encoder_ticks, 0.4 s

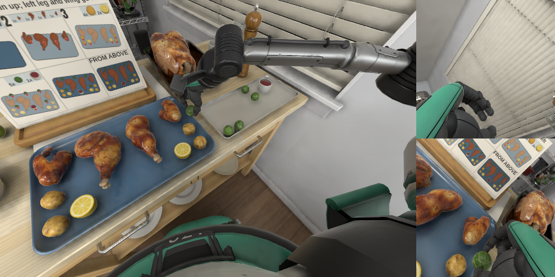R joints 97 51 -91 125 64 -63 50, 449 -57 96, 0 0 -100, 86 51 0, 15, tips 15 27 124, 15 68 125, 6 45 63, -10 43 56, -22 42 51. L joints 126 78 -105 120 -38 4 143, 522 140 381, 60 -62 -51, -37 34 -86, 14, tips 15 -32 124, 24 -62 125, 6 -61 125, -10 -40 66, -21 -39 60. Torso joints 269. Base. Head -14 49. Camera 116 -19 412, 55 -16 -82, -25 -97 2
3154,2627,1011,3465,2771,1327,2611,15,15,27,124,15,68,125,6,45,63,-10,43,56,-22,42,51,3482,2939,857,3413,1612,2098,3672,14,15,-32,124,24,-62,125,6,-61,125,-10,-40,66,-21,-39,60,269,0,0,2048,1885,2611

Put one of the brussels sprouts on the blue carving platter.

3103,2506,976,3465,2655,1314,2723,0,16,43,120,17,53,121,6,45,62,-10,43,56,-21,42,51,3482,2938,856,3413,1612,2097,3672,14,15,-32,124,24,-61,125,6,-62,125,-10,-40,66,-21,-39,60,269,0,0,2048,1885,2611
